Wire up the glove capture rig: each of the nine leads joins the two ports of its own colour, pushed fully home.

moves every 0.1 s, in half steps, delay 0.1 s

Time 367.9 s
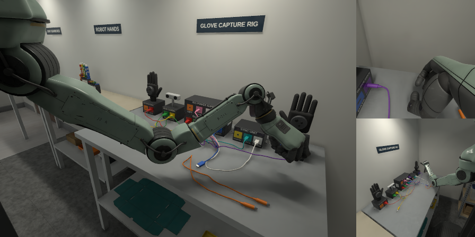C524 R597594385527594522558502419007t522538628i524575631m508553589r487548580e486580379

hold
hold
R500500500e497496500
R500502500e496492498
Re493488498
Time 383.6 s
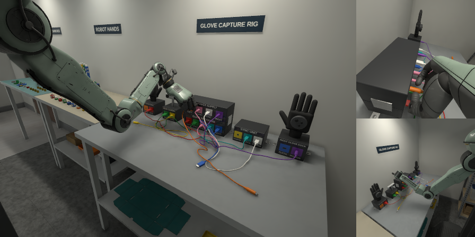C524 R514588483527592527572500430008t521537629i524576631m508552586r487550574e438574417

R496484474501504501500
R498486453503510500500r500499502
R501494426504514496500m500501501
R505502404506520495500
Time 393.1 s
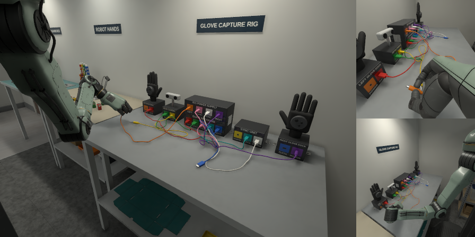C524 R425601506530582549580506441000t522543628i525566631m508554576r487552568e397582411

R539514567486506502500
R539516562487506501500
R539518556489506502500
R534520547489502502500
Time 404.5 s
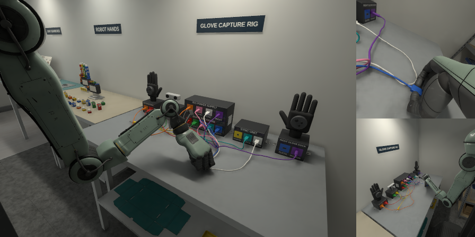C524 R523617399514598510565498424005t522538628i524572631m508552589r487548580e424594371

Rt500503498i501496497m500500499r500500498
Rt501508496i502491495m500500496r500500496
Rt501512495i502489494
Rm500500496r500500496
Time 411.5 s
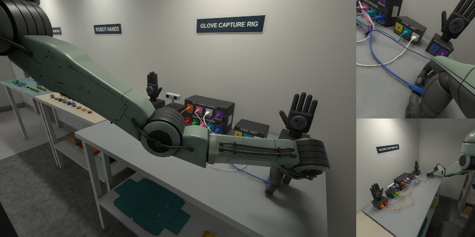C524 R580617371486598511556499583017t523530629i523579631m508554579r486550570e491552349

Rt500503500m500500507r500499506
Rm500499506r500499505
Ri500499500m500499505
R501498501m500499503
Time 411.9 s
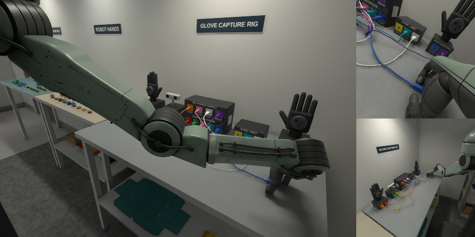C524 R580617371486598511556499583016t522532629i523581630m508553587r486549578e491552349

R504494504
R507492510
R509490513
R509492513
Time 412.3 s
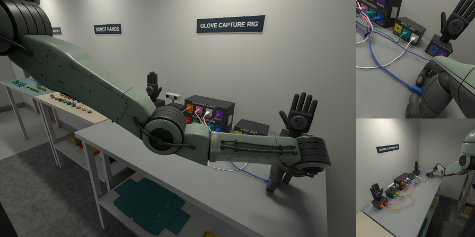C524 R581615373486598511556499583014t522533629i523580630m508552589r486549579e492551350

R509494513
R508496512
R508496512
R507498510
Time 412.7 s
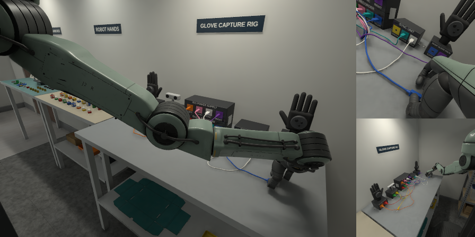C524 R583614376486598511556499583014t522533629i523580630m508552589r486549579e494548351

R507498510
R508498512
R508500512
R507500510
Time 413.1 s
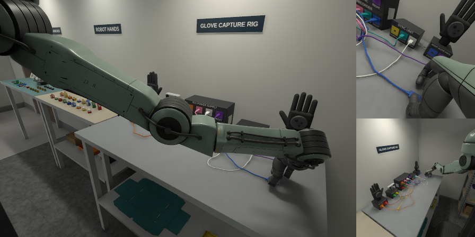C524 R585614378486598511556499583014t522533629i523580630m508552589r486549579e495546352

R505500509
hold
R501500501
R500500500
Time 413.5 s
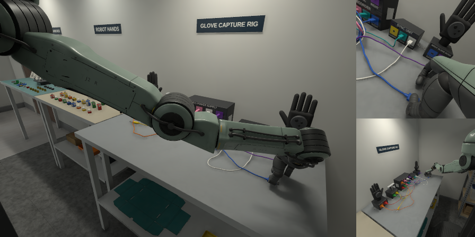C524 R586614379486598511556499583014t522533629i523580630m508552589r486549579e497543353

hold
hold
R500496500500502500500
R500490500500504500500
R497484500500510500500
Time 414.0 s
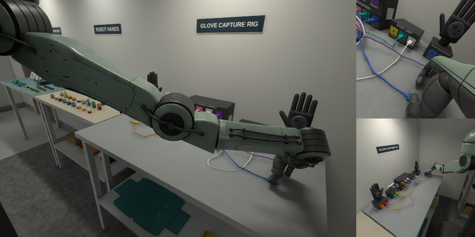C524 R586614379486598511556499583014t522533629i523580630m508552589r486549579e497544353

R497482500501522501500
R494486500503530503500
R494490500503538503500
R492492500503546503500
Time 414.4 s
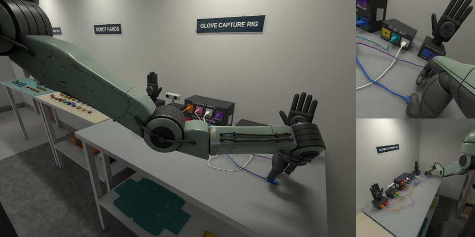C524 R585610379487598514568498573014t522533629i523580630m508552589r486549579e490554354

R492494500503550503500
R492496500504556504500
R489498499504562504500
R489500499504564504500
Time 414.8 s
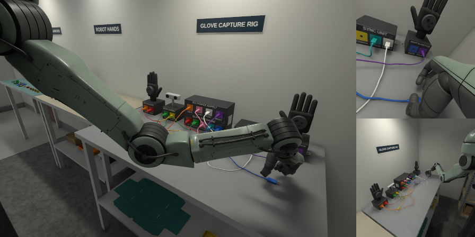C524 R584609379491597521591499542014t522533629i523580630m508552589r486549579e479567356

R490500501505564503500
R490500501506562500500
R490500501506562500500
R490500501504564502500
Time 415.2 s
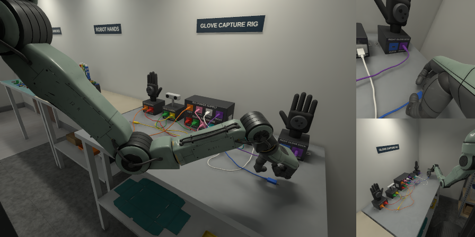C524 R582609380501596527600500495014t522533629i523580630m508552589r486549579e468577361

R490500504504564502500
R490502504504564499500
R491502502504564499500
R489502502504564499500
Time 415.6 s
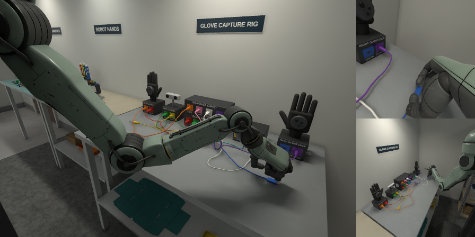C524 R580608380515595527585501448014t522533629i523580630m508552589r486549579e462580367

R490500504504566499500
R490502504503568497500
R491502505503570497500
R491500505503572497500
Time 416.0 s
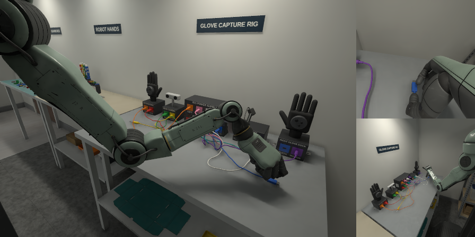C524 R579608380530593520550503413014t522533629i523580630m508552589r486549579e462579374

R491500505502572496500
R490500504502572496500
R490500504500570497500
R493500504500560497500
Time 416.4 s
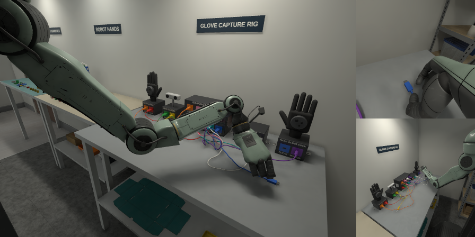C524 R577608380541591503497505400014t522533629i523580630m508552589r486549579e470572382

R496500504499542499500
R497498503500524500500
R499498501501510501500
hold
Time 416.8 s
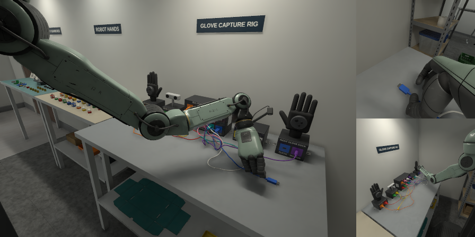C524 R576608380542590489464505407014t522533629i523580630m508552589r486549579e479563387

hold
hold
hold
R500498500
Re501516501
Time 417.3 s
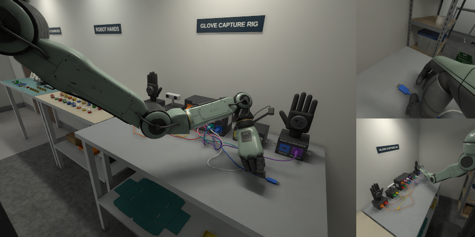C524 R576608380541591489463505407014t522533629i523580630m508552589r486549579e479562387

Re501528501
Re501532501
Re504528502
Re504528502
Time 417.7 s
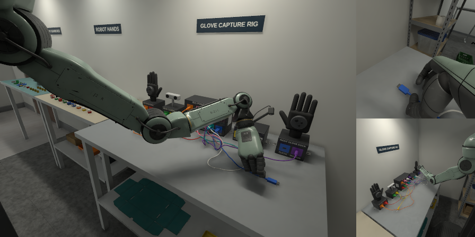C524 R576608380541591489463505407014t522533629i523580630m508552589r486549579e480567387

R500500500e504524502
Re503518503
hold
R500500500
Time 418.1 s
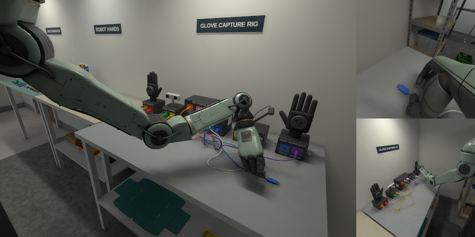C524 R576608380541591489463505407014t522533629i523580630m508552589r486549579e481572388

hold
hold
R506506497497504500500
R512510495496510501500
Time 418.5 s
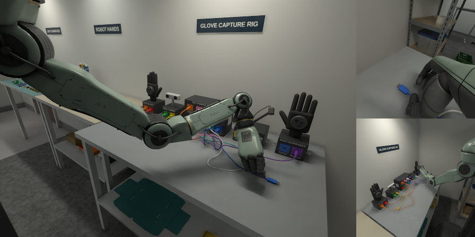C524 R576608379541591488463505407014t522533629i523580630m508552589r486549579e481572388

R517512492496514501500
R522514488494516503500
R522516488494516503500
R517516492497512503500
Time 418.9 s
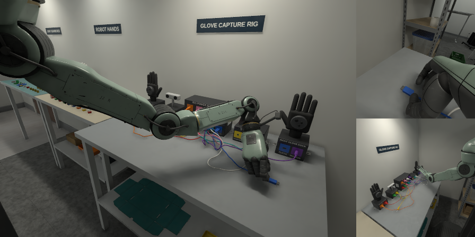C524 R580611377538590480453500412014t522533629i523580630m508552589r486549579e487564389

R513516494499510501500
R509516495
R504518496500502500500
R503518497
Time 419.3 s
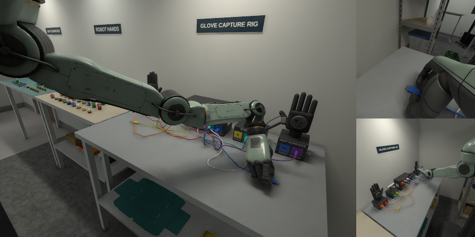C524 R583615376536590476448498415014t522533629i523580630m508552589r486549579e494551391

R501510499
R500506500
hold
hold
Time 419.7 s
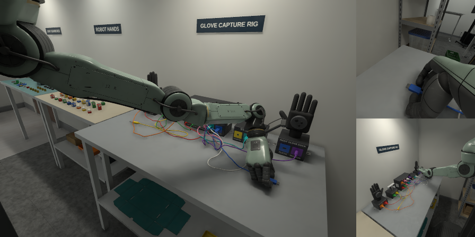C524 R583617375536590476447499415014t523533628i523580630m508552589r486549579e496548391

Rt499501500i500498500
Rt499504500i500495500
hold
Ri501495500
Rt500503500i501495500
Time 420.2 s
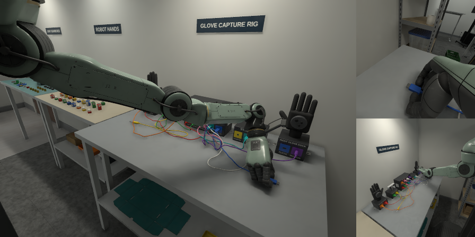C524 R583617376536590477447499415010t523535628i523576631m508552589r486549579e496548391

Ri501495500
Rt499503500i500495500
R499502499t500498501i500499500
Rt500503498i501496497m500500498r500500499
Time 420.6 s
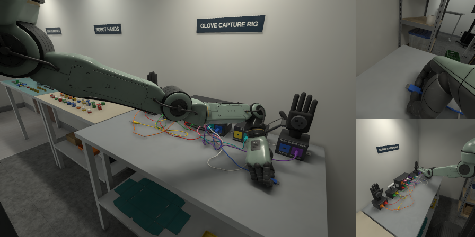C524 R583617376536590477447499415006t523537628i524571631m508552589r486549579e496548391

Rt501509496i502491495m500500496r500500496
Rt501512495i502489494
Rt500507498i501493497m500500496r500500496
Rt500505498i501495497m500500496r500500497
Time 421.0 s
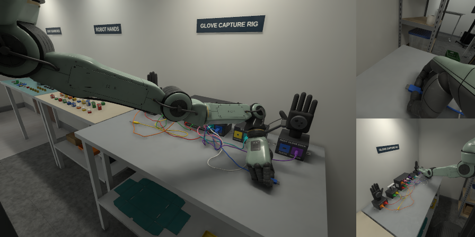C524 R583617375536590476447499415004t523538627i525570630m508552586r486549576e496548391

Rt500503499i500497498m500500496r500500497
Rm500500496r500501497
R500500500t500505498i501495497m500500496r500501497
R500494500500496500500t501508497i502491496m500500496r500501497
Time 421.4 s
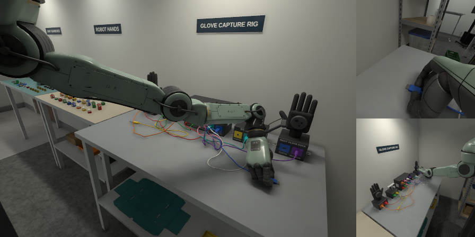C524 R583617375536590476447499415004t523538627i524570630m508552581r486549572e496548391

R499484501501492499500t501509496i502491495r500501497
R498480504501484499500t501512495i502487494m500501498
R500476506501478499500t501515494i502485492m500501498r500501498
R501476507501476499500t502518492i503482490r500501499
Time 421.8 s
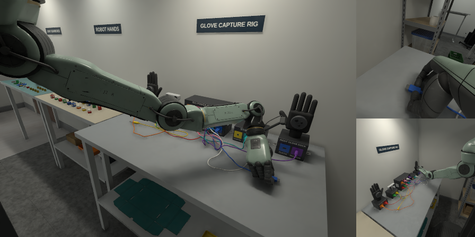C524 R583614376537591480453500412004t523539627i525570630m508553577r486550569e491558389

R505474512500470500500t503519491i504482489m500501499r500501499
R509472516499460499500t503516493i504484491m500501499r500501499
R509470519499454499500t502512495i502488493m500501499
R518470526499442499500i503487493
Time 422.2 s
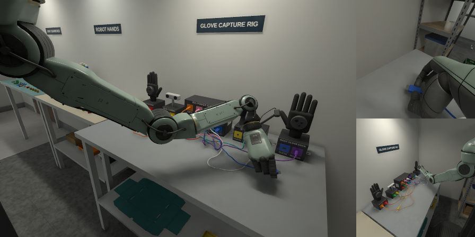C524 R584608379541591490476501403004t522539628i524570631m508554576r486552567e484569388

R531470537499426499500t502512495i503488493
R542478543496420498500t502515493i502485491
R551484548495420497500t503517492i502483489
R555492553496426496500t503519491i503481488m500500501
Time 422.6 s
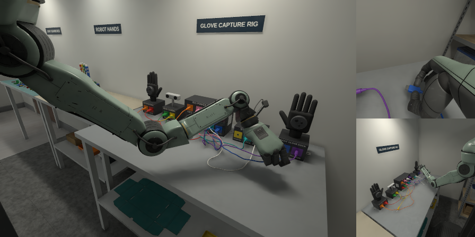C524 R590602387541591510528499404004t522539628i526570631m508555575r486552567e477578384

R555502553496436496500t503522489i504479486
R550512547499452496500t503525486i505477484
R543520542499466496500
R534524534500480497500
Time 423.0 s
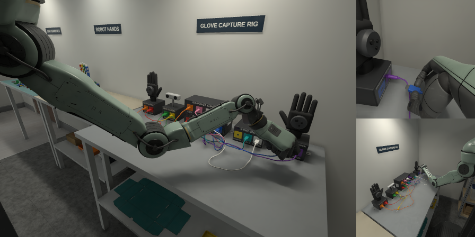C524 R602602399534591525569495427004t522539628i525570631m508555576r486552567e479576381

R521526527501490499500t504524487
R513522518
R507516510501498499500
R504508504t503522488i504478485
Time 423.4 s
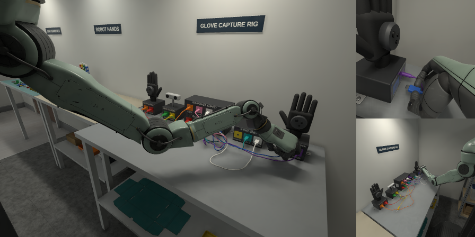C524 R607607405532591528576494435004t523539628i525570631m508555576r486552567e482573382

Rt502518491i503482489m500500498r500501499
R500500500t502514493i502486491m500500497r500501498
Rt502511495i502489493m500500498
Rm500500501r500499500
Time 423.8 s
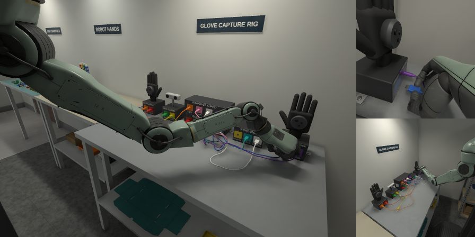C524 R608609406532590529576494435004t523539628i524570631m508555574r486553566e482573382

hold
R503500503500498500500
R508500509500494500500
R512498513500490500500
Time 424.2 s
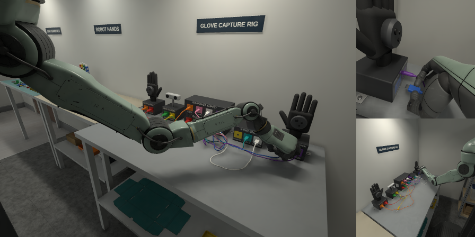C524 R608609406532590529576494436004t523539628i526569631m508555575r486552566e482573382

R515498516500488500500
R515498516501490499500
R512500513
R508500509
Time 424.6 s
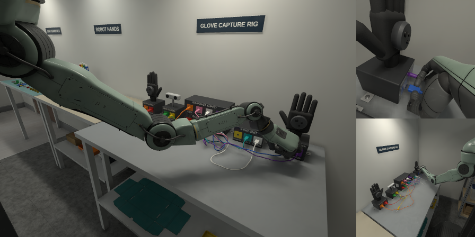C524 R611609410530590531581494442004t523539628i526569631m508555575r486552566e484570383

R505498509r500500501
R504500507t502514494i501486492
Rt503516492i502484490
Rt504519491i504482489
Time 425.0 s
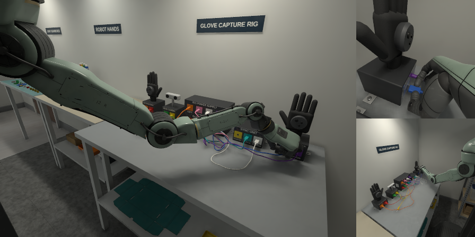C524 R612608411530590532581494442004t522539628i525570631m508555575r486552567e485568383

Rt505522489i505479487
Rt505525487i505477485
Ri505477484
hold
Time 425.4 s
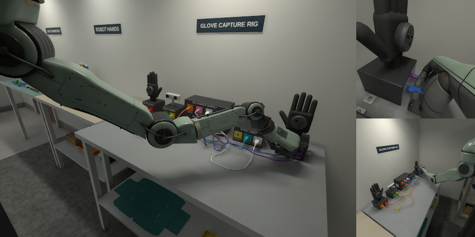C524 R612608411530590532581494442004t522539628i524570631m508555575r486552567e485568383

hold
R501500507
R504500510500502500500
R505500514500506500500
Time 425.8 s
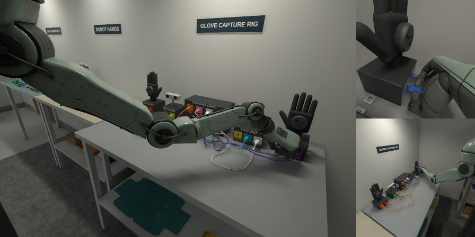C524 R612608411530590532581494442004t522539628i525570631m508555575r486552567e485568383

R506500519500508500500
R509500522499508499500
R509500522499508499500
R507500520500506500500
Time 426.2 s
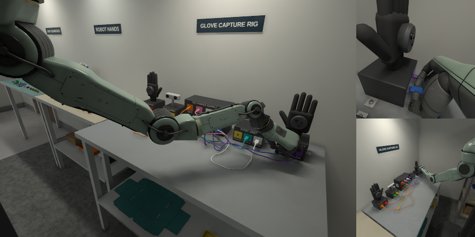C524 R613608412532590530577493437004t521539628i525570631m508555575r486552567e486566386

R506500519500504500500
hold
R505498514
hold
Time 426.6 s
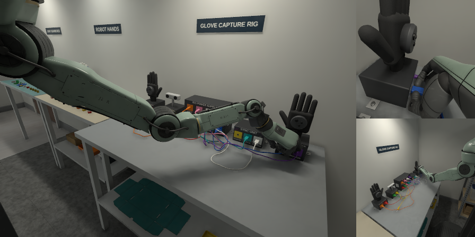C524 R613608413533590529575494435004t521539628i525570631m508555575r486552567e487565387

hold
R504498510t505522489i504478486
R502498509499500501500t503510496i502489495
R503500506t500499500i500499500
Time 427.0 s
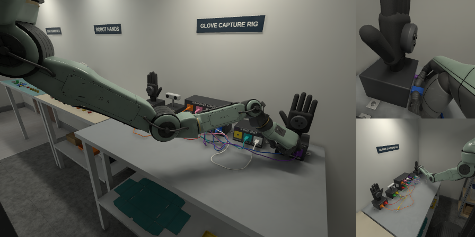C524 R613608413533590529575494435004t521539628i525570631m508555575r486552567e487564387

Ri500501500
R501500507499500499500t500499500
Rt500499500i500501500
R499500501t500498500i499501499
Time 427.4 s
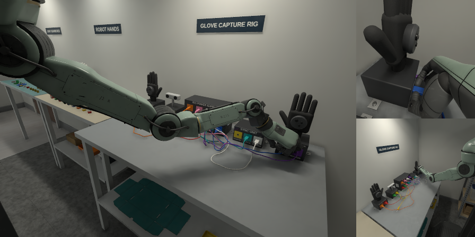C524 R614609414533590528575493435006t521538628i525572632m508555575r486552567e488564388

Rt500496500i499503499
Rt500498500
Ri500503499
R497500494t500501500i500501500
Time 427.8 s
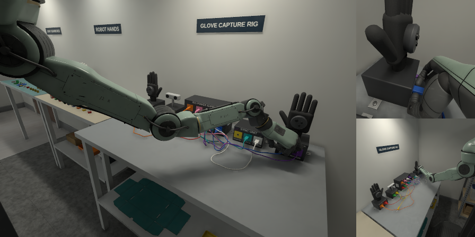C524 R613608414533590528575493435011t521535628i524575631m508555575r486552567e487564388

R493502490
R489502485
R487504482
R488504481
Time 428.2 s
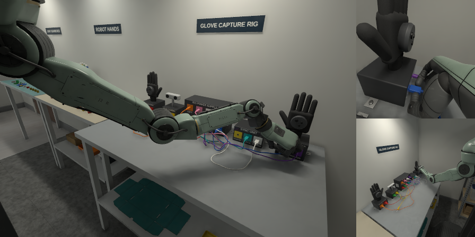C524 R612609412533590528575493434010t521536628i524575630m508555575r486552567e486566387

R488504481501498501500i501500501
R489504485i500501500m500499503r500499502
R493502490500500500500t501500500m500499507r500497507
R497500494r500497509
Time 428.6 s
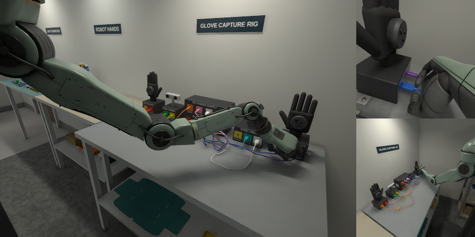C524 R609609408532590529576494435010t521536628i524576631m508554577r486551568e483571384

Rt501500501m500500507r500498508
Rm500500507r500500506
Rm500499506
Rt501501500i500498500m500499505r500500503
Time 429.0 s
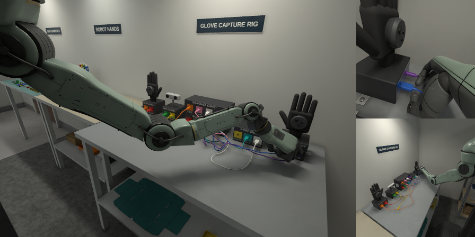C524 R609609408533590529576493435010t522536629i524576631m508553586r486549578e483571384

R500498500t500505500i500495500r500500501
R501496501
R501496501i501495500
R500496500i500495500
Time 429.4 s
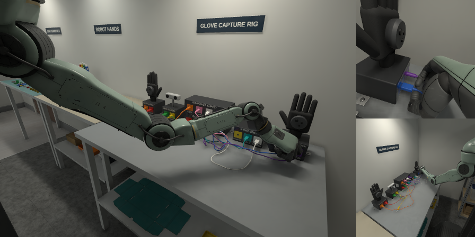C524 R609609408533590529576493435004t522540629i524572631m508552590r486549580e483571384

Rt501502499i501495500
R500500500t501504499i501495500
R500500500t501505499i501495500
Rt501501500i499500500
